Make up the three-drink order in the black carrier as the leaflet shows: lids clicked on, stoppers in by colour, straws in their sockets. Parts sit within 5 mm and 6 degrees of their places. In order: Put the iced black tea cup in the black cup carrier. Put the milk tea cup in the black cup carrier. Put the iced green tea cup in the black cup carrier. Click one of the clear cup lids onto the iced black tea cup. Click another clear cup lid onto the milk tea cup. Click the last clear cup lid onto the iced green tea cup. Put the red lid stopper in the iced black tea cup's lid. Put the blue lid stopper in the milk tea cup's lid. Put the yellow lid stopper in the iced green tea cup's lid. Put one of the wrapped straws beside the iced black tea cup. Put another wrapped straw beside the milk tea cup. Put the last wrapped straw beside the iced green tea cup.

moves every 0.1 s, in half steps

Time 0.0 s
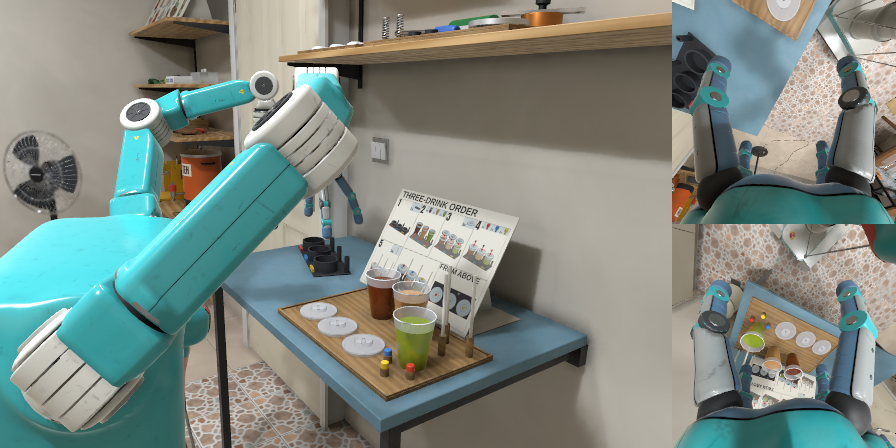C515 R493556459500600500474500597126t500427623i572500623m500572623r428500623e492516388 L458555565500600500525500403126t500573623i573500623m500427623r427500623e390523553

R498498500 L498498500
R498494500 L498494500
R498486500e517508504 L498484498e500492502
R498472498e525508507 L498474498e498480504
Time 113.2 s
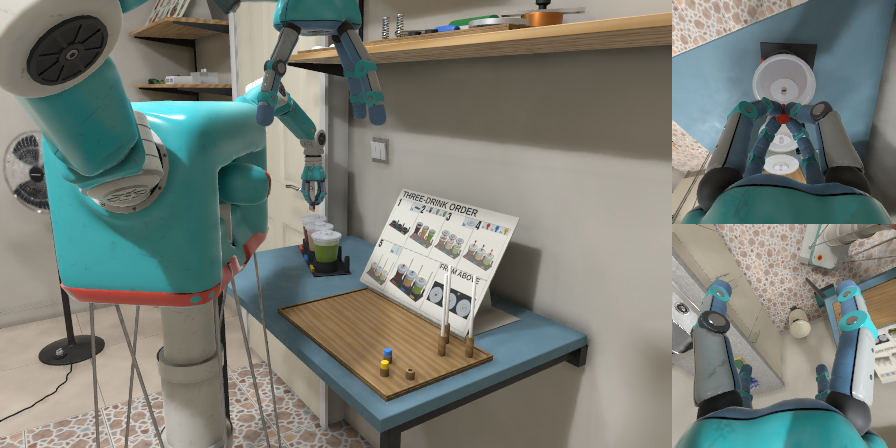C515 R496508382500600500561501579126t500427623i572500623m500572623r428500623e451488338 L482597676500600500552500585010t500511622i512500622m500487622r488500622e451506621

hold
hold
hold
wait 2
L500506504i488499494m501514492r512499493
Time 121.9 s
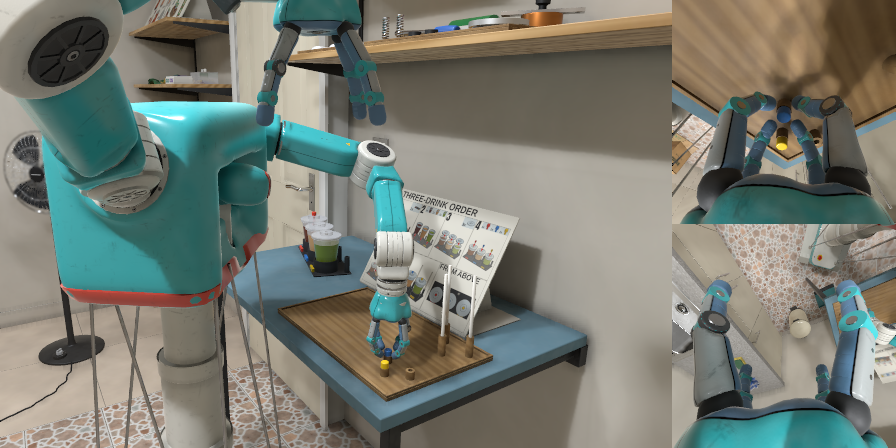C515 R496508382500600500561501579126t500427623i572500623m500572623r428500623e451489339 L527630485500600500583500556029t500521623i521500623m500479623r479500623e522545551

Lt500495500i496500500m500504500r504500500
hold
Lt500495500i495500500m500504500r505500500
Lt500495500i495500500m500504500r505500500
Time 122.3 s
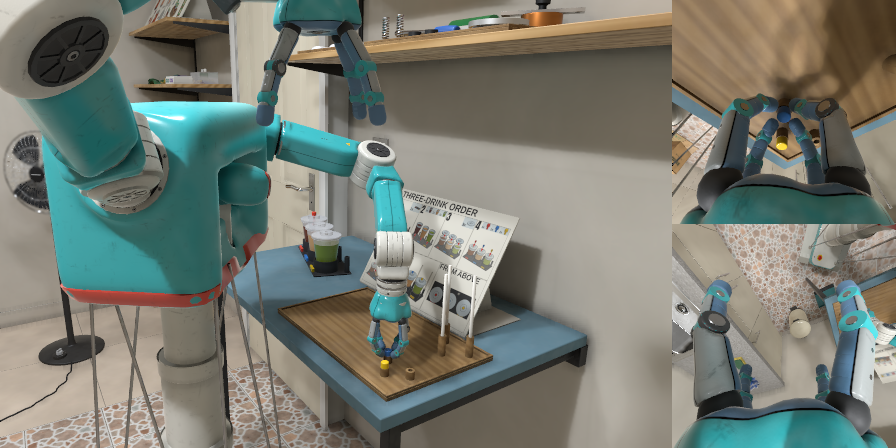C515 R496508382500600500561501579126t500427623i572500623m500572623r428500623e451489339 L527630485500600500583500556021t500516623i517500623m500482623r483500623e522545551

Li495500500m500504500r504500500
Lt500499500i499500500m500501500r501500500
Lt500493497i490500495m500510496r510500495
Lt500488493i483500490m500517490r518500490
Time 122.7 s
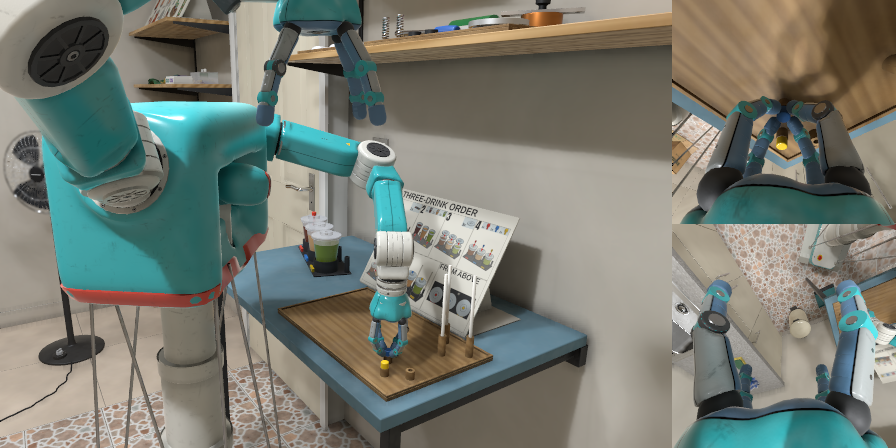C515 R496508382500600500561501579126t500427623i572500623m500572623r428500623e451489339 L527630485500600500583500556013t500513623i513500623m500486622r487500623e522545551

Lt500486492i480500488m500520488r520500488
Li482500489m500518489
Li482500489
hold
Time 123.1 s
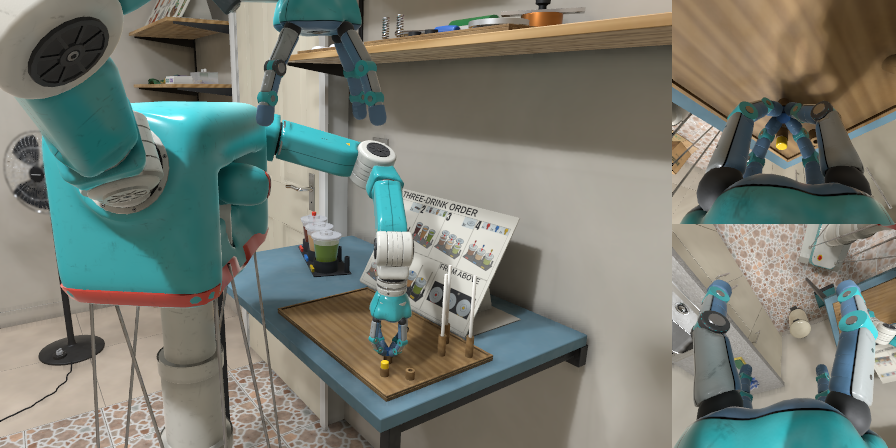C515 R496508382500600500561501579126t500427623i572500623m500572623r428500623e451489339 L527630485500600500583500556010t500511622i512500622m500487622r488500622e522545551

hold
L498482500
L500468502
L504462516
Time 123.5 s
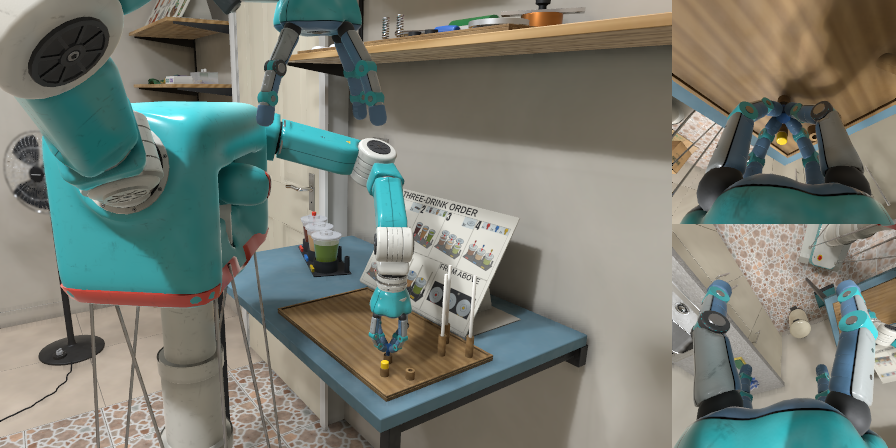C515 R497508382500600500561501579126t500427623i572500623m500572623r428500623e451489339 L527627485500600500583500556010t500511622i512500622m500487622r488500622e522544552

L510464535500498500500
L514466561500496500500
L519468585500494500500
L518470599500492500500e483462586
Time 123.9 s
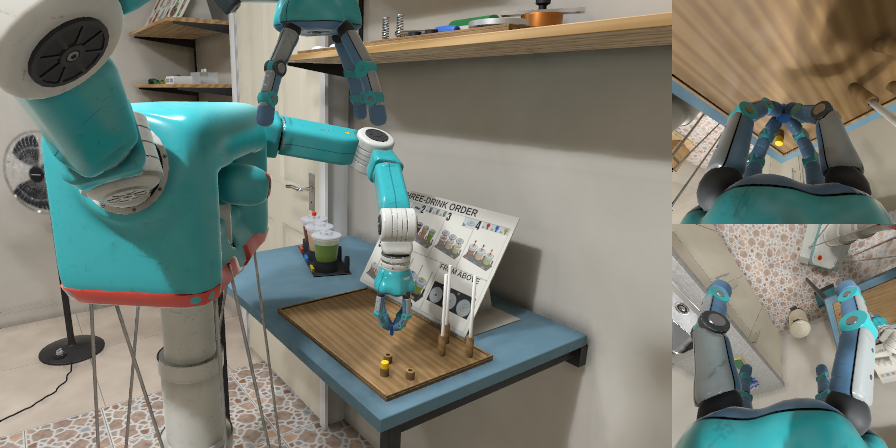C515 R497508382500600500561501579126t500427623i572500623m500572623r428500623e451489339 L531620497500600500581500558010t500511622i512500622m500487622r488500622e521538564

L513472605500492500500e475462589
L505474606500492500500e465462594
L499476609500492500500
L495476609500494500500
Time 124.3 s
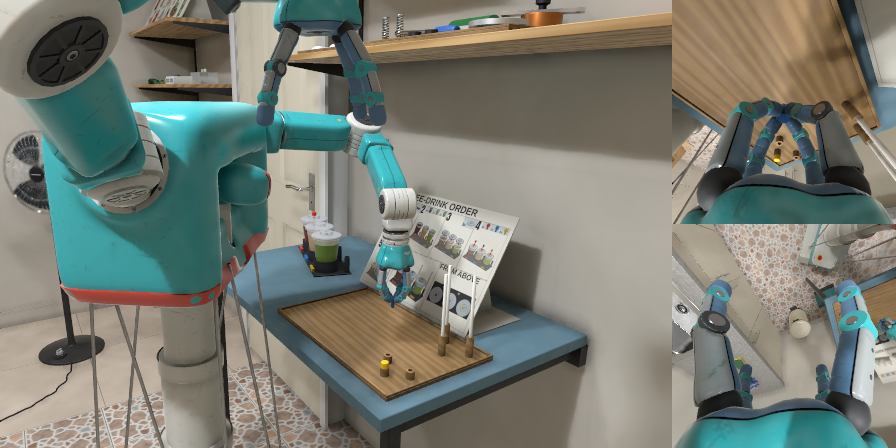C515 R497508382500600500561501579126t500427623i572500623m500572623r428500623e451488338 L533615520500600500578500563010t500511622i512500622m500487622r488500622e514529584

L489478608500494500500
L485478608500492500500
L481478607500492500500
L479478607500492500500e428460566
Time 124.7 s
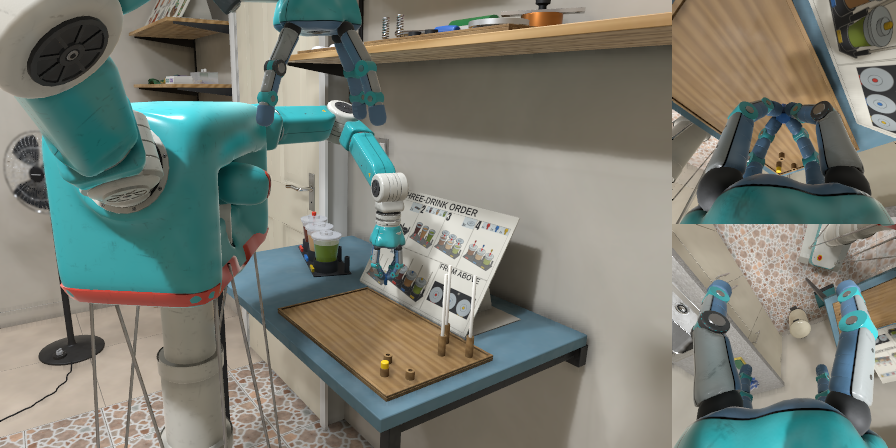C515 R496508382500600500561501579126t500427623i572500623m500572623r428500623e451488338 L531610544500600500574500567010t500511622i512500622m500487622r488500622e500523602

L475478607502492500500
L472476603502492500500
L467478604500492502500
L467478604500492500500
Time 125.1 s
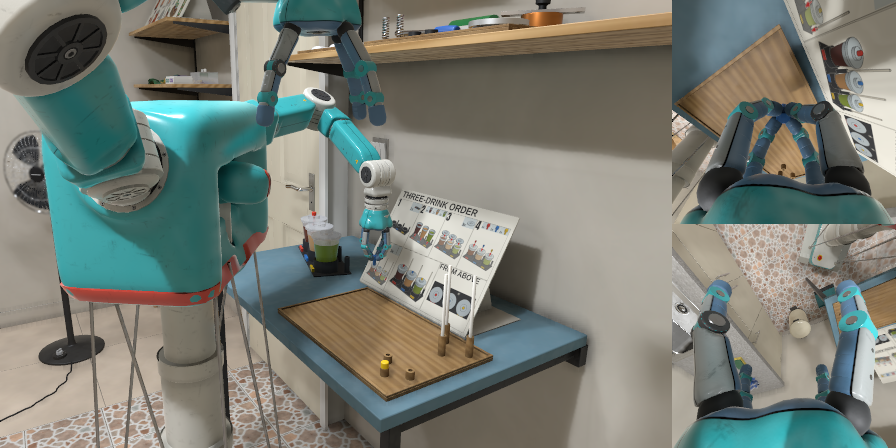C515 R496508382500600500561501579126t500427623i572500623m500572623r428500623e451488338 L525606567500600500570500572010t500511622i512500622m500487622r488500622e483515613

L465478604500492500500
L462478602500492500500
L460478601500492500500
L458478599500492500500
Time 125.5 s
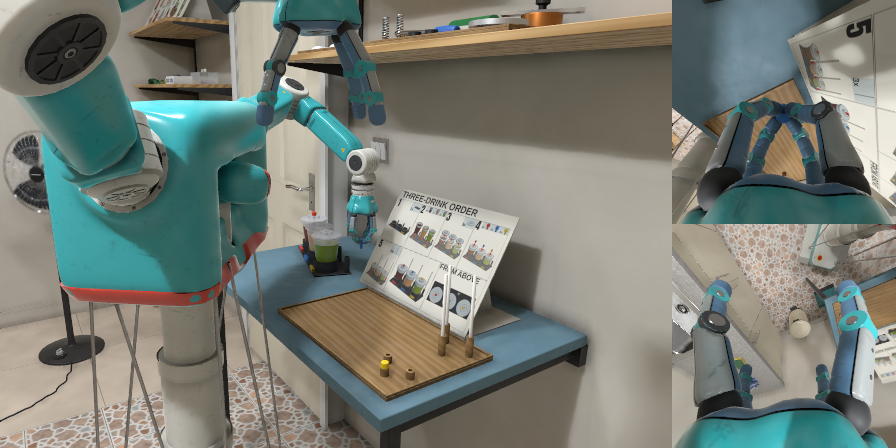C515 R496508382500600500561501579126t500427623i572500623m500572623r428500623e451488338 L517602589500600500565500576010t500511622i512500622m500487622r488500622e464507619

L458478601500492500500
L456478599502492500500
L454478597502492500500
L452478597500494500500e439484496
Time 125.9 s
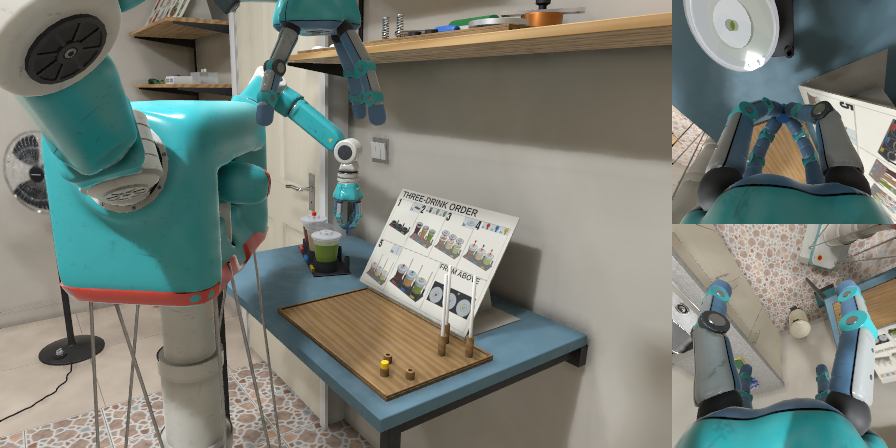C515 R496508382500600500561501579126t500427623i572500623m500572623r428500623e451488338 L508598611500600501561500580010t500511622i512500622m500487622r488500622e449501620

L452478597500492500500e445486494
L452480595500492500500e455486493
L448482598500492500500
L450486596500492498500
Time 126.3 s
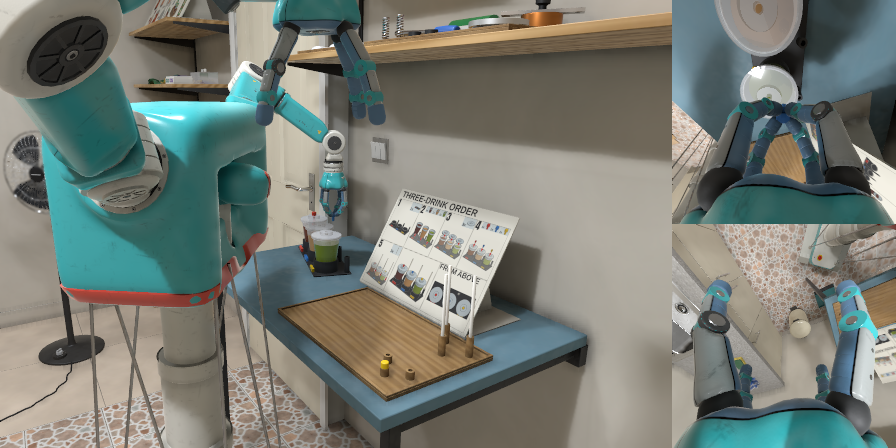C515 R496508382500600500561501579126t500427623i572500623m500572623r428500623e451488339 L497594633500600500556500583010t500511622i512500622m500487622r488500622e439498618

L449490590502494500500
L457496575502494500500
L470506555
L483516532500498500500
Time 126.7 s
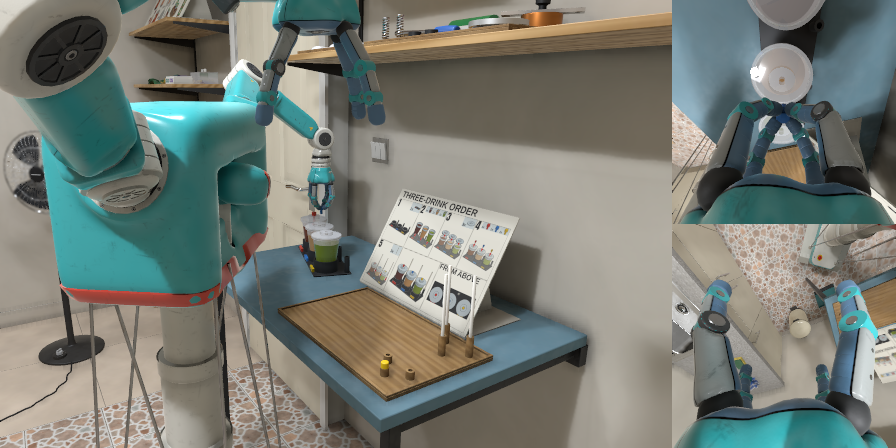C515 R496508382500600500561501579126t500427623i572500623m500572623r428500623e451488339 L489594649500600501552500585010t500511622i512500622m500487622r488500622e437498618

L493522511
L496516502
L498504500
hold
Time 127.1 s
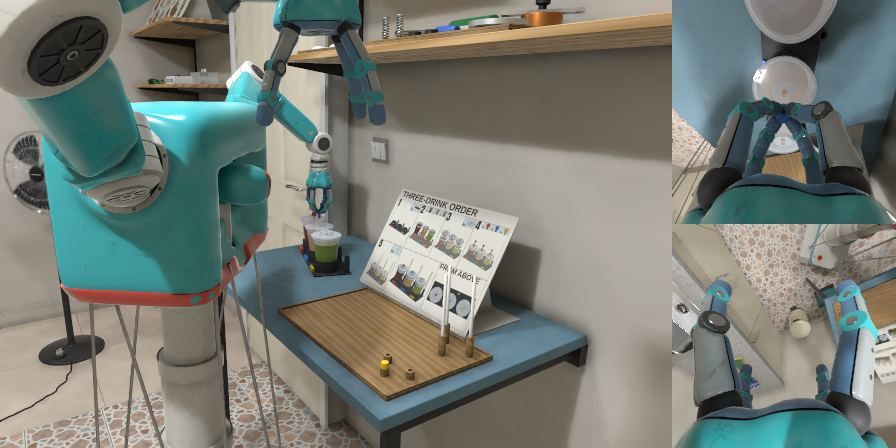C515 R496508382500600500561501579126t500427623i572500623m500572623r428500623e451488339 L487597651500600500552500585010t500511622i512500622m500487622r488500622e439499618

hold
hold
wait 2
L499512506
L499524510
